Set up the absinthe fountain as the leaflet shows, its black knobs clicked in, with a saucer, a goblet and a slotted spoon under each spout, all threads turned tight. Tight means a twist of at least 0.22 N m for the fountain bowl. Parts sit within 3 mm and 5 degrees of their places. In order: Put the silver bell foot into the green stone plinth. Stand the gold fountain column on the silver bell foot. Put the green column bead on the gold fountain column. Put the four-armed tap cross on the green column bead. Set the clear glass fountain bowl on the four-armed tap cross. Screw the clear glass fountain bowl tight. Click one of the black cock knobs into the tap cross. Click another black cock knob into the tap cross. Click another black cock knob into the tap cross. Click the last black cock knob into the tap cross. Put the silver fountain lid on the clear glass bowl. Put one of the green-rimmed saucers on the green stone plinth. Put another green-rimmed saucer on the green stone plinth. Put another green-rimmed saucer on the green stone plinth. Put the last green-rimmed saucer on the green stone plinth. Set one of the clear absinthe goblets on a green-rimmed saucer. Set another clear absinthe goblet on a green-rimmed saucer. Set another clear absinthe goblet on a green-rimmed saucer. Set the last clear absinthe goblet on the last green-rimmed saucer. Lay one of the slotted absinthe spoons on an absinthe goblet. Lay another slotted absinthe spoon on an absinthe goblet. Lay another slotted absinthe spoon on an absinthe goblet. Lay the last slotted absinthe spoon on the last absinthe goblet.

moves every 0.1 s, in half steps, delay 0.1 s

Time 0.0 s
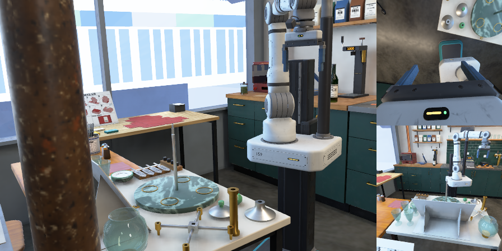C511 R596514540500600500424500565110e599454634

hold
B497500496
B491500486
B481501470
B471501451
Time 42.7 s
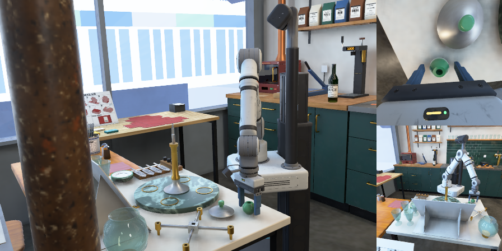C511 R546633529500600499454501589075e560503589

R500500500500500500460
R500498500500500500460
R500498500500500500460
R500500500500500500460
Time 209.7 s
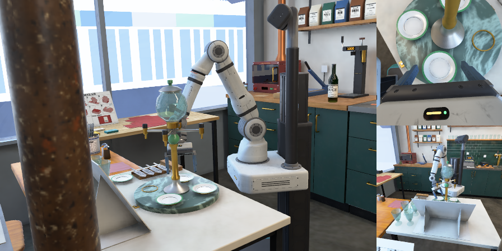C511 R484619608503587450400500494110e535490643

R404462531500516500500
R390480536500516500500
R387490538500514500500
R386498536502512500500
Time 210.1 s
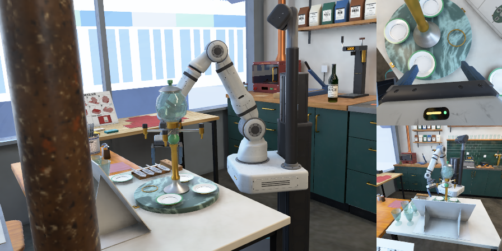C511 R467613613498587450400500503110e531492645

R386504536502512500500
R386510536500512500500
R387512538500512502500
R389520538500512502500
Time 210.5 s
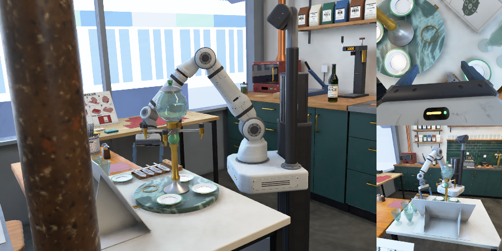C511 R442613621495587451401501512110e514502649

R392528534500512502500
R400542531500510502500
R412550527500508502500
R440550519
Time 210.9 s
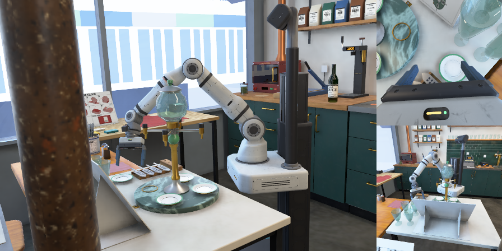C511 R421620628491587451402500519110e500515652

R466544510
R488526504
R496510500500502500500
hold
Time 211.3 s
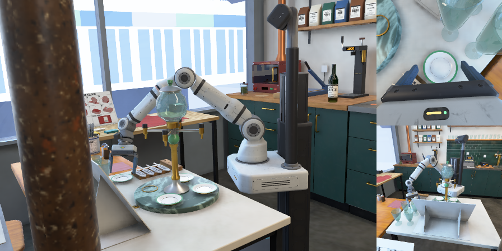C511 R414628630490587451402500521110e495520653

hold
hold
R500516500
R500530500
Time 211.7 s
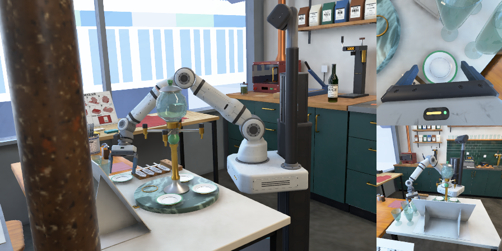C511 R414628630490587452402500521110e495520653

R500536500
R500524500500500502500
R502512500
hold
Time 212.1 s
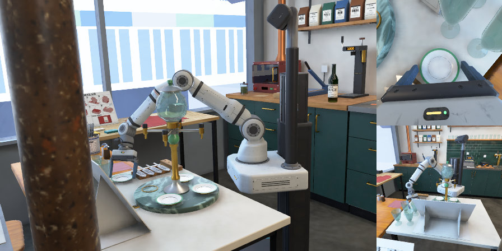C511 R415634630489587452402500521110e493523653

hold
R500500500500500500460
R500500500500500500460
R500500500500500500460
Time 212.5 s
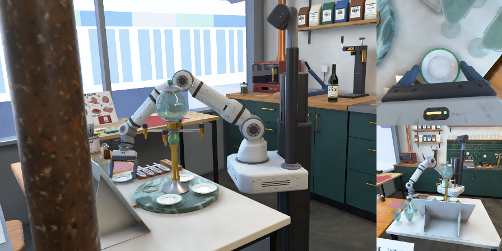C511 R415634630489587452402500521100e493523653

R500500500500500500490
R500500500500500500490
R500500500500500500490
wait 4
R500482500
R502462498500498500500
R510440490500490500500
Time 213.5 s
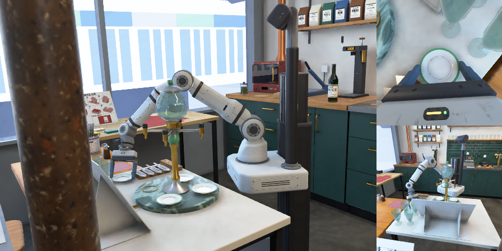C511 R415633630489587451402500521099e493523653

R524434476500482500500
R545444447500480500500
R565458423500482500500
R579470407500482500500
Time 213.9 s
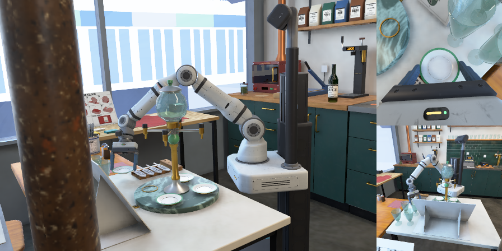C511 R421621623494587451401499511099e501513648

R583476403498478498500
R583480401498476498500
R581484401500478498500
R579486403500482500500
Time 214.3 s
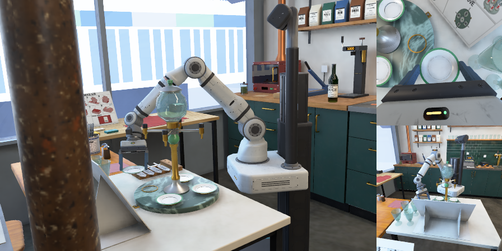C511 R437616603502587450400500496099e510506639

R575488409500486500500
R561490427498492500500
R543492447498496500500
R524496474
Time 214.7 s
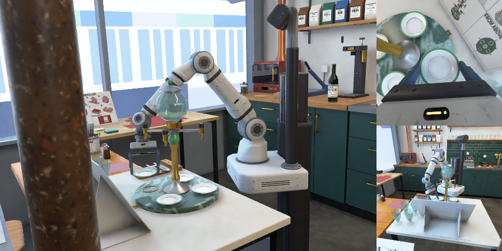C511 R449614588505587451401500488099e515502633

hold
hold
hold
R500500500
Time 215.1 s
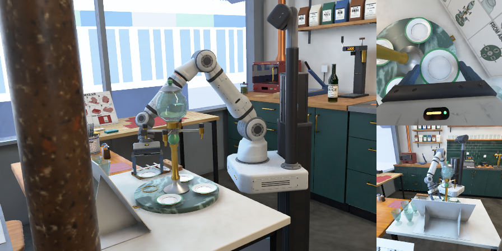C511 R452614584506586450401500488099e517501632

R500502500
R500518502
R500538504
R500554504
R500558502
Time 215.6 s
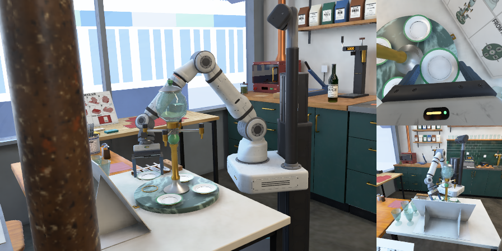C511 R452619585506586450401500488099e513504631

R500548500
R500534500
R500520500
R502512500
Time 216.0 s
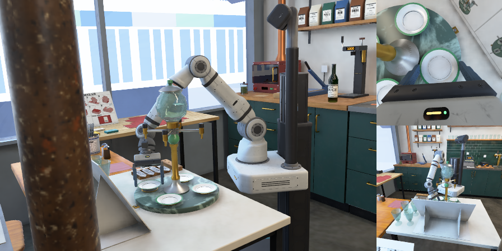C511 R452628585506586450401500488099e509508630

R500506500
hold
hold
R500500500
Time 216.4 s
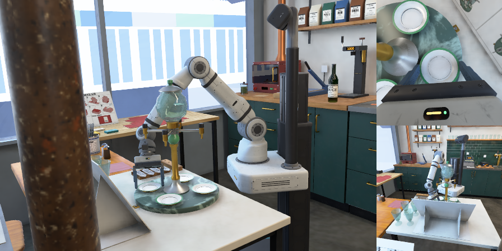C511 R452629585506587450401500488099e509508630

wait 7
R500500500500500500510
hold
hold
hold
hold
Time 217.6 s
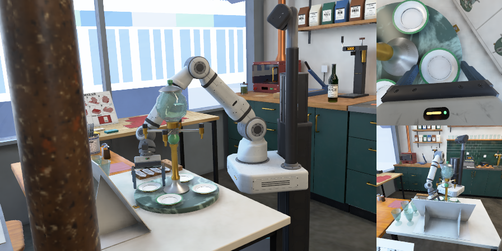C511 R452629585506587450401500488109e509508630

hold
R500478500
R498454504
R484430514498502500500
R466422528496506498490
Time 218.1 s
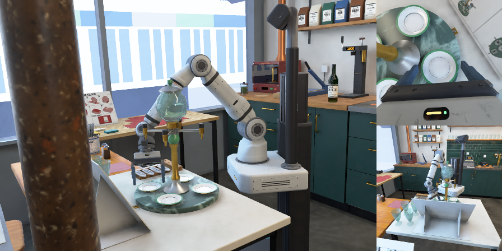C511 R452623585506587450401500488109e511506631

R445418543492508498500
R435422551490510498500
R425430557488514500500
R421438557488518500500
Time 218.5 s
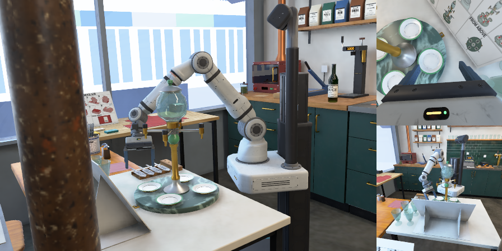C511 R439606596503583444400500495099e513503639

R415446559486522500500
R409454559486524500500
R401466557484526500500
R397478549486526502500
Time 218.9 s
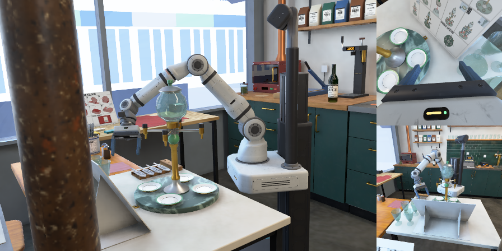C511 R421596607493577437401500511099e508507646

R400496533486526502500
R410510517488522504500
R434524499490516502500
R460528485494510502500
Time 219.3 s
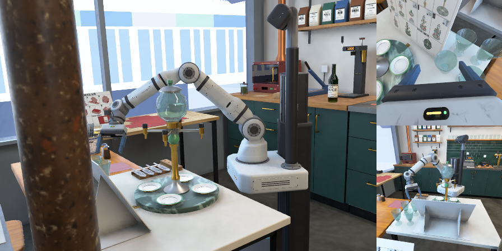C511 R403597612482572432403501526099e498516649

R484520482
hold
hold
hold
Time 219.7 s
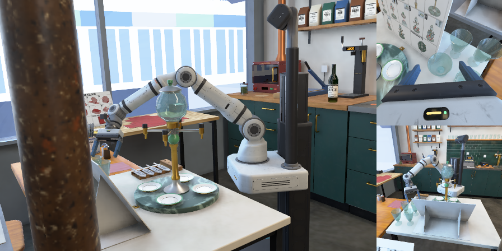C511 R401600610481571432404500528099e497518648

hold
R498514494
R494528486
R492532480
R494524480
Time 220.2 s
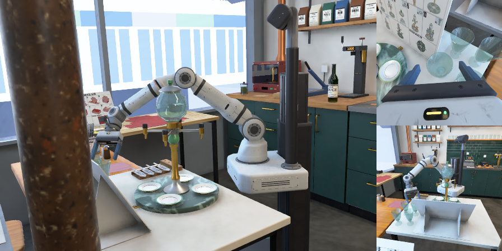C511 R400604608481571432404500528099e495519648

R498518482
R496520482
R494518484
R496516486
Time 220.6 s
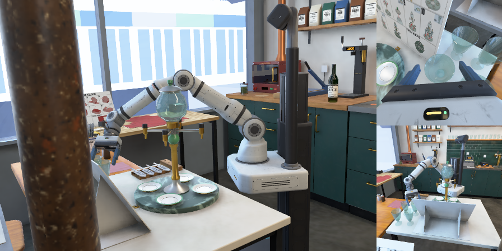C511 R399608605481571432404500528099e493522646

R498510492
hold
R500500500
R502500500500500502460
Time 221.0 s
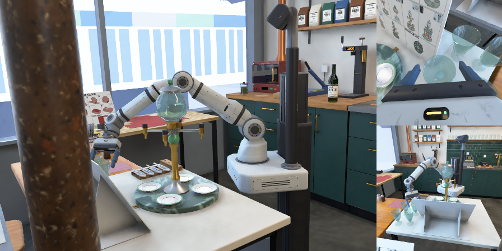C511 R398610603481571432404500528099e492524645

R500500500500500502460
R500498500500500500460
R500500500500500500460
R502500500500500500460
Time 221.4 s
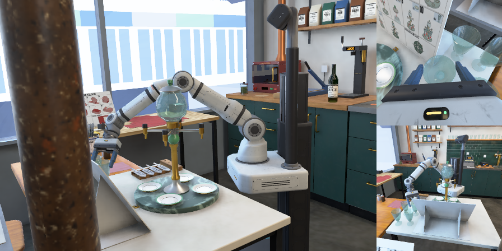C511 R398610603480571432404500528077e492523645

R502500500500500500490
R500500500500500500490
R500500500500500500490
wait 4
R500480500
R500456498500502500500
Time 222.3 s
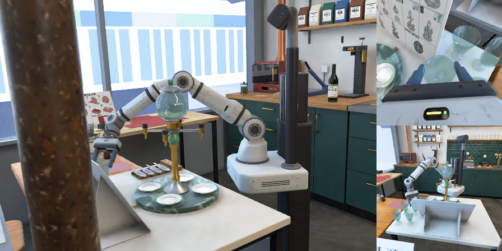C511 R398610603480571432404500528075e492523645

R502422494500504500500
R506400488500506500500
R508384476500510500500
R509380462500514500500
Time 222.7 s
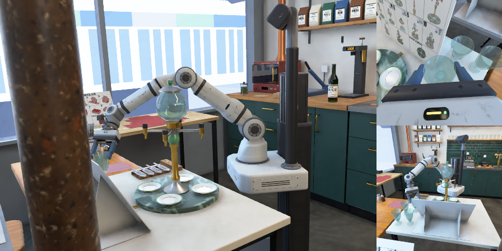C511 R399597602479571433405500530075e497518644

R513384444500518502500
R517392432500522502500
R525402418500526500500
R527412410500528500500
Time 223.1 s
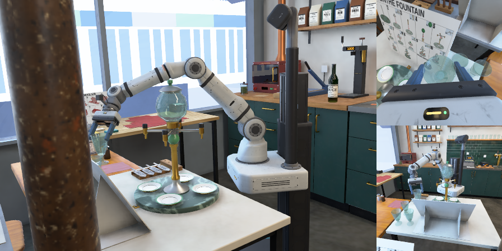C511 R401572590469571437410499543075e511505638

R531426404500528500500
R533434398498530500500
R538444393498530500500
R542450391498530500500
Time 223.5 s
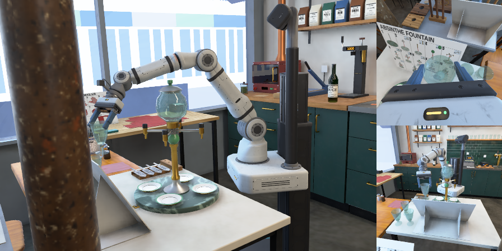C511 R407557570457571444421500561075e522499629

R547458395500528500500
R551462397500528500500
R561470401498526500500
R571476405498526500500
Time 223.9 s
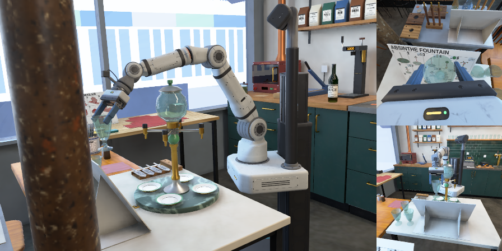C511 R417550549447571454434499575075e530497621

R585488415498522500500
R595502425500522500500
R607518440500520500500
R613526456500520500500
